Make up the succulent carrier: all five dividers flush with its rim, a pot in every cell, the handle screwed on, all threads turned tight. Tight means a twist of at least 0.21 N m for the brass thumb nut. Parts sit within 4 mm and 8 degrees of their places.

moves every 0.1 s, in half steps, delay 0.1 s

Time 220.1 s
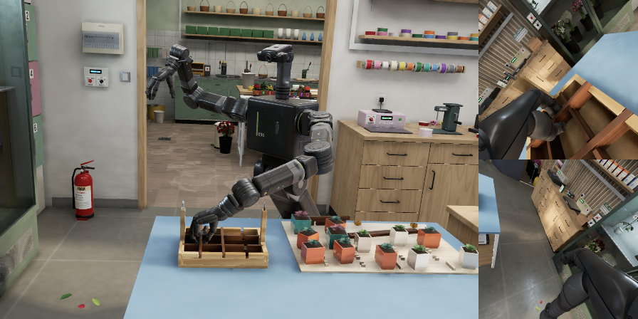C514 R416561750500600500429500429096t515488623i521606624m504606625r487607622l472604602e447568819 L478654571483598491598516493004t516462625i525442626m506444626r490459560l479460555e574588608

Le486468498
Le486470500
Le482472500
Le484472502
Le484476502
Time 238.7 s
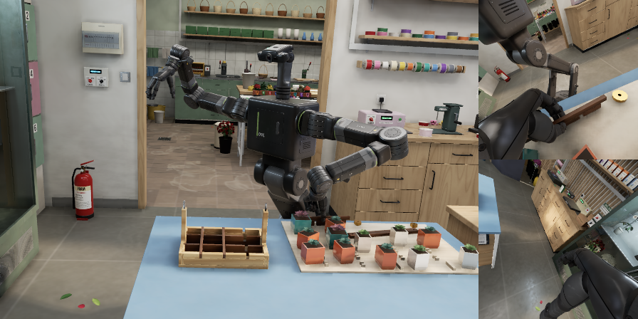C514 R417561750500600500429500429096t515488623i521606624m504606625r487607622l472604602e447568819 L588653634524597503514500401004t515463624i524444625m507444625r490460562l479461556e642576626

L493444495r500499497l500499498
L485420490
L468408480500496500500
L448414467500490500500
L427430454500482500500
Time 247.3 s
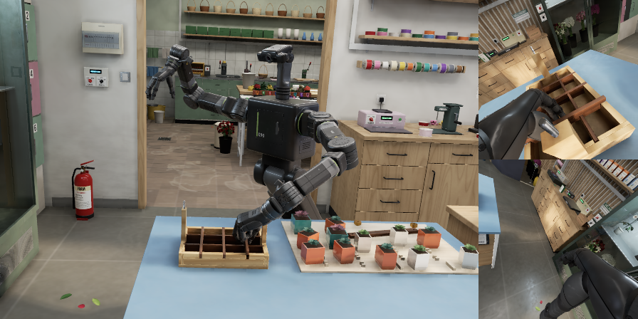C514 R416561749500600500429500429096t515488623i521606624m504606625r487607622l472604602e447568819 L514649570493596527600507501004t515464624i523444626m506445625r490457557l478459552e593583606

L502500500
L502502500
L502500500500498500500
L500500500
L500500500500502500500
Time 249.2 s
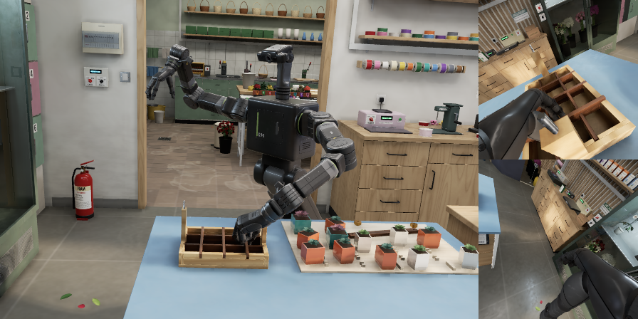C514 R416561749500600500429500429096t515488623i521606624m504606625r487607622l472604602e447568819 L514651570494596528600506501004t515464624i523444626m506445625r490457557l478459552e592584606

L502508500
L500506500
L500504500
hold
hold
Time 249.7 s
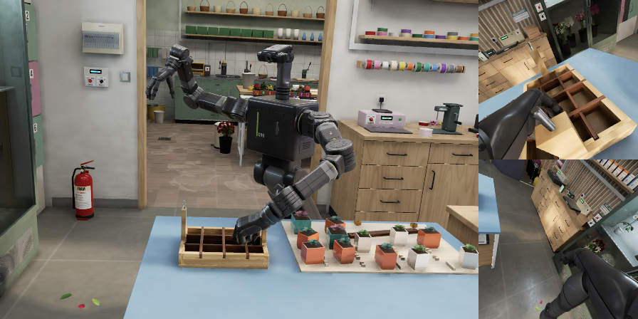C514 R416561749500600500429500429096t515488623i521606624m504606625r487607622l472604602e447568819 L514653570494596528600507501004t515464624i523444626m506445625r490457557l478459552e592585606

L502502500t500496499i500502499m500502499
L502504500t500501500i500501500m500501500
Li500499500m500499500
L500498500t500502500i500498500m500498500
L502480500t500502500i500497500m500497500
L506458497t500503500i500497500m500497500
L526440483496494501500i500495500m500495500r500501502l500500501
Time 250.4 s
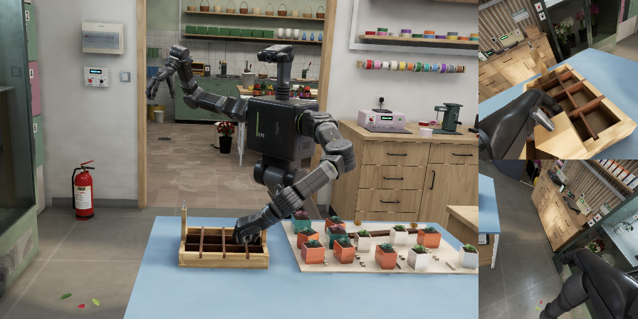C514 R416561749500600500429500429096t515488623i521606624m504606625r487607622l472604602e447568819 L514652570494596528600506501009t515466624i524442626m506443625r490457557l478459552e592585606

L551436468494486499500t500501500i500497500m500497500
L575448453492478499500t500505500i500493500m500492500r500502506l501502505
L588468447490472499500t500511500i500489500m500488500r500500504l500501503e573472510
L593484454486468496500t500516500i500485500m500484500r500501503l500501502
L589490465486466496500t500518500i500483500m500483500r500500502l500500502
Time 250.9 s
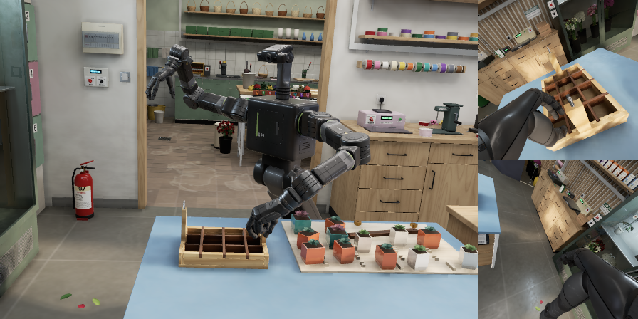C514 R416561749500600500429500429096t515488623i521606624m504606625r487607622l472604602e447568819 L527640561491597521599506514024t515472624i524434626m506434625r490459561l478460555e606578607

L581492480487466494500t500518500i500483500m500483500
L576492488487464494500r500500502
L568490493487464492500r500500502l501500502
L561492496487464492500r500500502
L557494499487466490500
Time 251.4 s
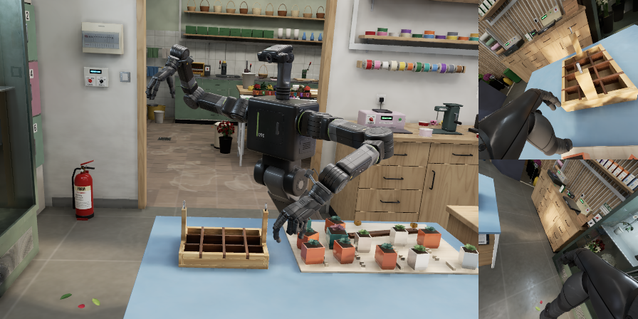C514 R417561749500600500429500429096t515488623i521606624m504606625r487607622l472604602e447568819 L548638555492599507590505543068t515495625i524412626m506412625r490459564l478460558e627574615

L557496499487466490500l500500501
L555494499489466491500
L552494501489464489500
L552494501489464489500
L550494501492464487500
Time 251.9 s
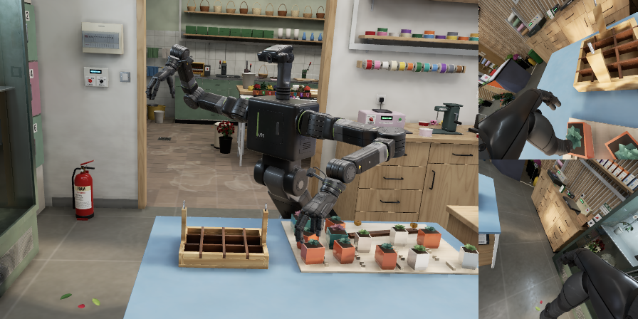C514 R417561750500600500429500429096t515488623i521606624m504606625r487607622l472604602e447568819 L563636555500600495573503568069t515496624i524412626m506411625r490459565l479461559e639575623

L552494501492464487500
L552494501492464487500
L552496501494464487500
L554496501494464485500
L558494502494464485500
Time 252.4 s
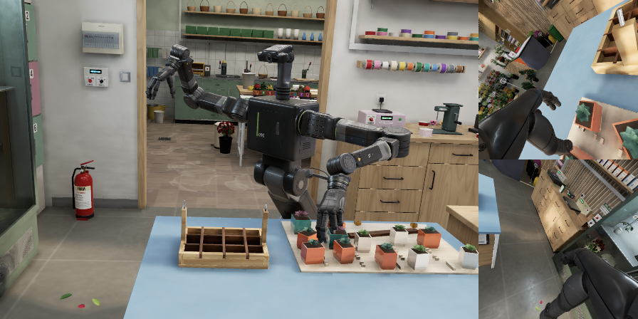C514 R417561750500600500429500429096t515488623i521606624m504606625r487607622l472604602e447568819 L577635556514599490548502588069t515496624i524412626m506411625r490459565l479460559e645576628

L562494504496466485500
L568494505498466484500
L574494504498464484500
L584492503498464484500
Re500500502 L595492502500466484500e519512523
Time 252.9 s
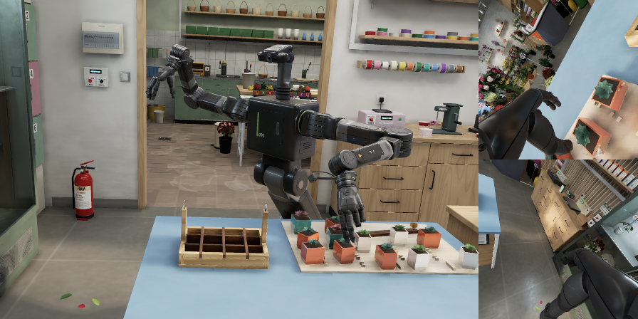C514 R417561750500600500429500429096t515488623i521606624m504606625r487607622l472604602e447568819 L595634557529595493519501598069t515496624i524412626m506411625r490459565l479460559e648576632

L600496503502470486500
L600502505502474488500
L580514504501482490500
L550524503501490494500
L522528499
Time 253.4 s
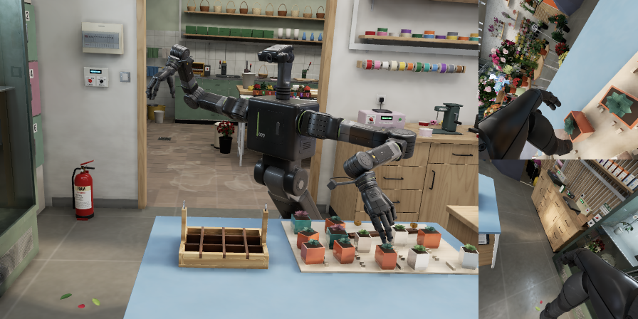C514 R417560750500600500429500429096t515488623i521606624m504606625r487607622l472604602e447568819 L619634560540592502494500600069t515496624i524412626m506411625r490459565l479460559e654578639

L506522499
L498512500
hold
hold
L498498500500498500500
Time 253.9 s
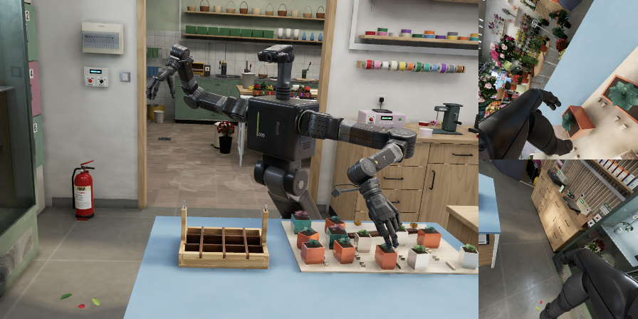C514 R417561750500600500429500429096t515488623i521606624m504606625r487607622l472604602e447568819 L623638560541591503493500600069t515496624i524412626m506411625r490459565l479460559e654578639

hold
hold
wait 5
L494500497
hold
hold
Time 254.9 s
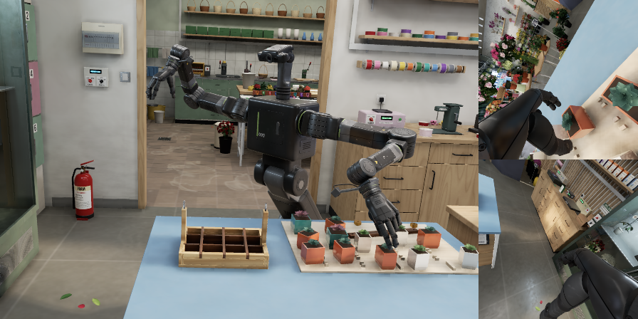C514 R417560750500600500429500429096t515488623i521606624m504606625r487607622l472604602e447568819 L622638560541591503492500600069t515496624i524412626m506411625r490459565l479460559e654578639

hold
L498514498
L496530497
L496538497
L496534497t500497500m500503500
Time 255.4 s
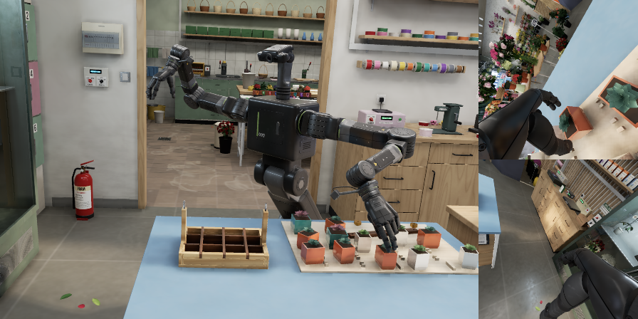C514 R417561750500600500429500429096t515488623i521606624m504606625r487607622l472604602e447568819 L622641559541591504492500600069t515496624i524412626m506411625r490459565l479460559e653578638

L498526498t500495500i500503500m500505500
L498516500m500505500
L498508500t500496500m500505500
L498502500t500496500i500503500m500505500
Lt500496500i500503500m500505500
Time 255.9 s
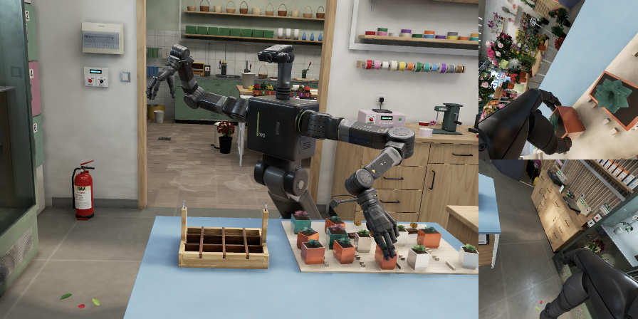C514 R417561750500600500429500429096t515488623i521606624m504606625r487607622l472604602e447568819 L622647559541591503492500600061t515491624i524414626m506417625r490459565l479460559e652577636

Lt500501500i500503500m500499500
Li500504500m500499500
hold
Li500500499
Lt501495500i500501500m500502500
Lt501491500i500502500m500504499r500500497l500500498
L498488500
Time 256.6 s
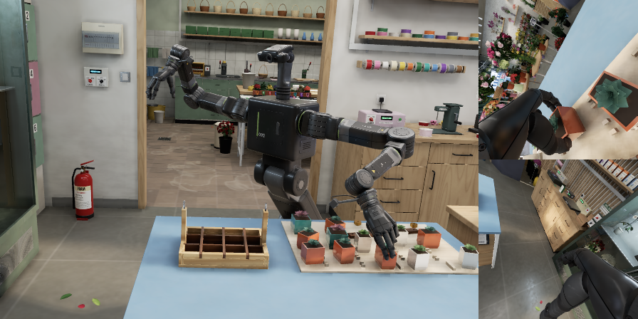C514 R417561750500600500429500429096t515488623i521606624m504606625r487607622l472604602e447568819 L622647559541591503492500600059t515491624i524418625m506417626r490459565l479460559e652577636

L498470500i500504499m500504499l501500497
L492442497r500500497
L480414497t499493499l501499498
L458404495r500500497l500500498
L434410493
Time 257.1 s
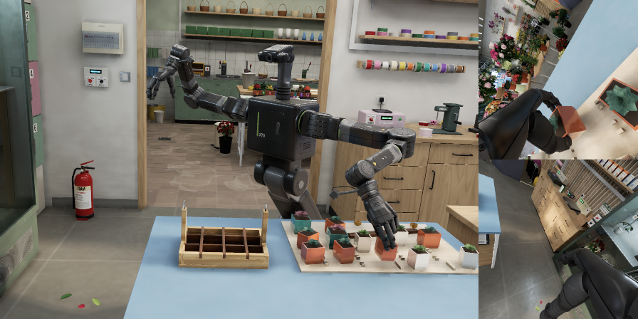C514 R417560749500600500429500429096t515488623i521606624m504606625r487607622l472604602e447568819 L621637559541591503492500600056t515490625i524418625m507418625r490459561l479460556e653577637

L413430489t500493500r499499497l500500498
L397450487500502500500
L389472485
L387486485r500499499l500499499
Re500502500 L385498487e415474440
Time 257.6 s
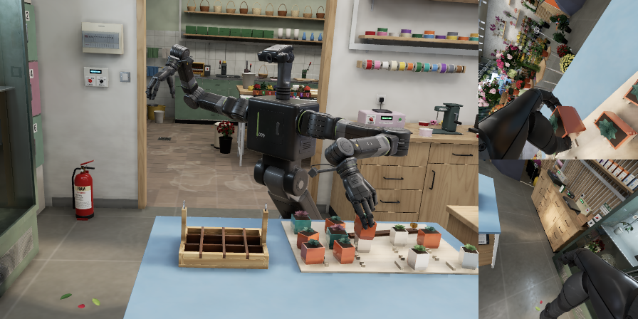C514 R417561749500600500429500429096t515488623i521606624m504606625r487607622l472604602e447568819 L599622556540591503493500600056t515490624i524418625m507418625r490459558l479460553e642574625

L385504487
L387504485
L385510487500502500500
L383510487
L387508487
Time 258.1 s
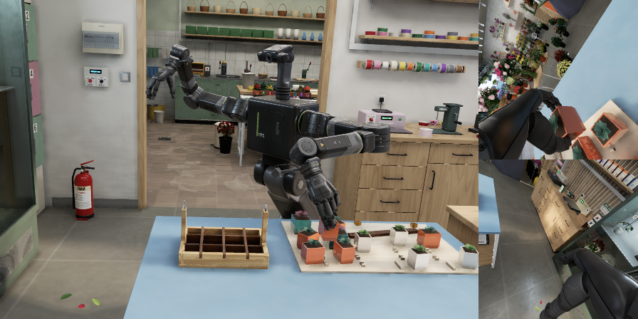C514 R417561749500600500429500429096t515488623i521606624m504606625r487607622l472604602e447568819 L570623552541591503493500600056t515490624i524418625m507418625r490458557l478459552e618569611

L386508489
L386508489500502500500e391496486
L386508491e388500493
L386508493498502502500e387500501
L385508501
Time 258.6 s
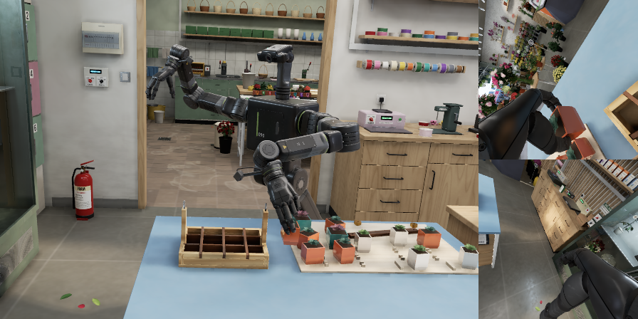C514 R416561749500600500429500429096t515488623i521606624m504606625r487607622l472604602e447568819 L541625548541591503494499600056t515490624i524418625m507418625r490458557l478459552e590569605

L390506510
L405508534500502500500
L431506564
L469504587
L507504600e533488492
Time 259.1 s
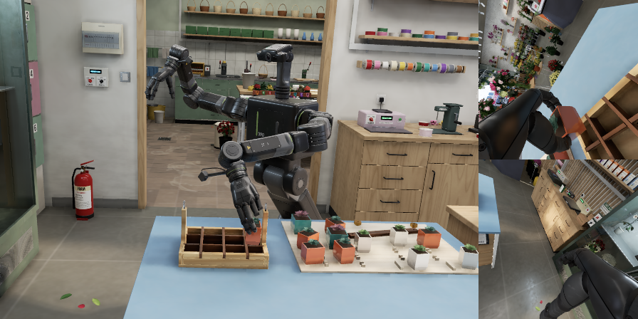C514 R416561749500600500429500429096t515488623i521606624m504606625r487607622l472604602e447568819 L514628554541591502495500600056t515490624i524418625m507418625r490458557l478459552e566571608

L529512586
L528526562
L516532532
L506528513
L504516503
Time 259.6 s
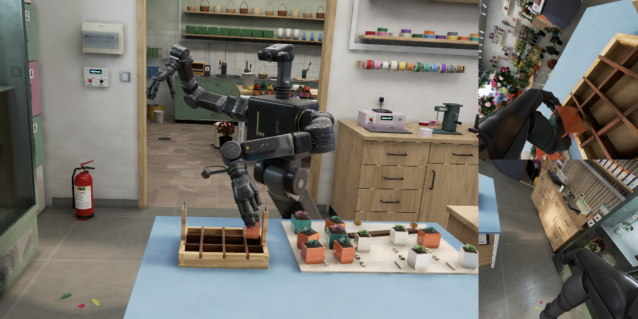C514 R416561750500600500429500429096t515488623i521606624m504606625r487607622l472604602e447568820 L517633572540591501495501600056t515490624i524418625m507418625r490458557l478459552e573571607

L502506500
hold
hold
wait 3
L504496499
L506496499
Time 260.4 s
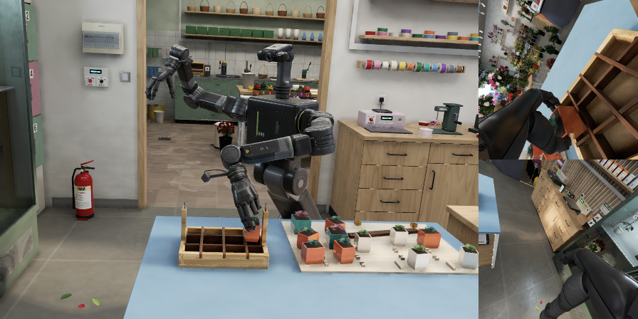C514 R416561749500600500429500429096t515488623i521606624m504606625r487607622l472604602e447568820 L517636572541591502495500600056t515490624i524418625m507418625r490458557l478459552e573573607

L506496501
L504498501
hold
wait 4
L504500501
L506504501
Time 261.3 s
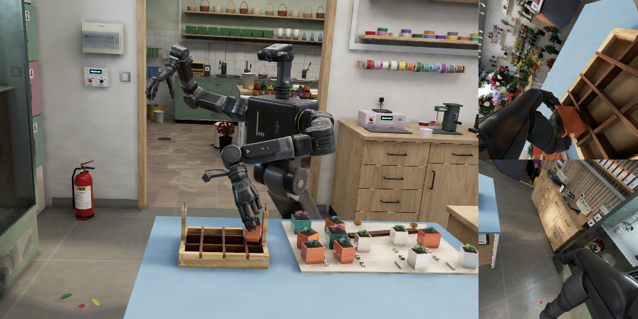C514 R416561749500600500429500429096t515488623i521606624m504606625r487607622l472604602e447568820 L517636572541591502495500600056t515490624i524418625m507418625r490458557l478459552e574573607

L508506501502498498500
L510508499
L508508499
L504508501
L502508500
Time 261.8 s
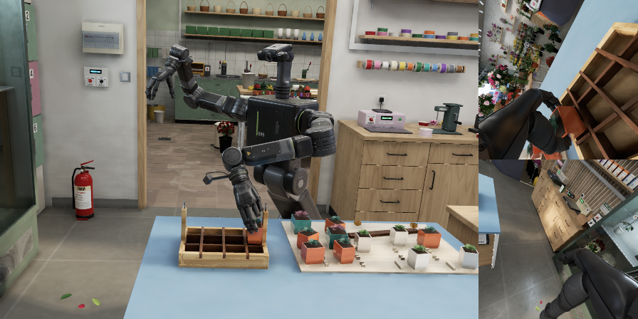C514 R416561749500600500429500429096t515488623i521606624m504606625r487607622l472604602e447568820 L519638573541591503494499600056t515490624i524418625m507418625r490458557l478459552e574574607

L502510500
L502510500
L502510500
L502510498
L502510498
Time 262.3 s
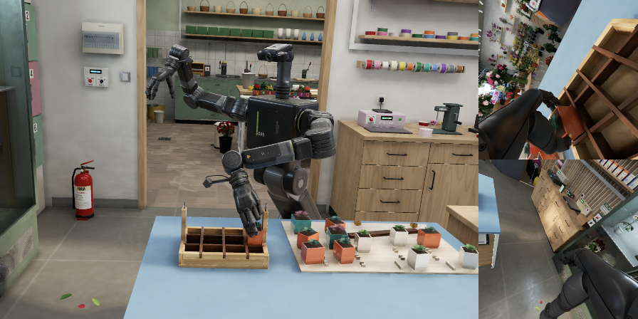C514 R416561749500600500429500429096t515488623i521606624m504606625r487607622l472604602e447568820 L519641573541591503494499600056t515490624i524418625m507418625r490458557l478459552e574575607

L502510500
L502510500
L502508500
L502508500
L502510500
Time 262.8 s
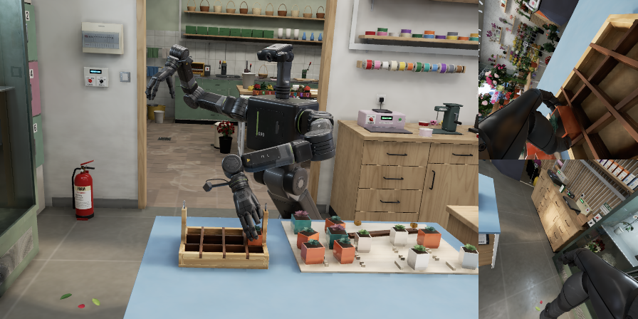C514 R416561749500600500429500429096t515488623i521606624m504606625r487607622l472604602e447568820 L519644573541591503494499600056t515490624i524418625m507418625r490458557l478459552e573577607

L502510500
L502510500
L502510500
L502508500
hold
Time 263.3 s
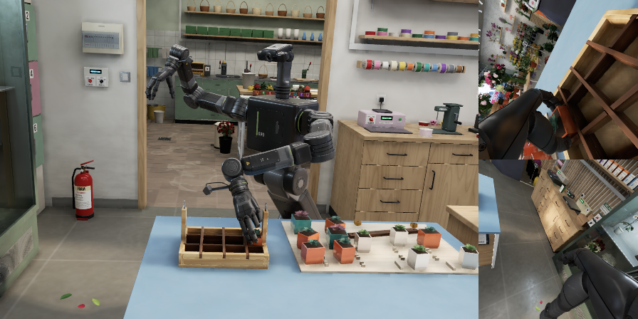C514 R416561749500600500429500429096t515488623i521606624m504606625r487607622l472604602e447568820 L519647573541591503494499600056t515490624i524418625m507418625r490458557l478459552e573578607

hold
L502500500502500500500
hold
hold
L502502498t501495500i500503500m500503500
L502504498t500498500i500501500m500501500
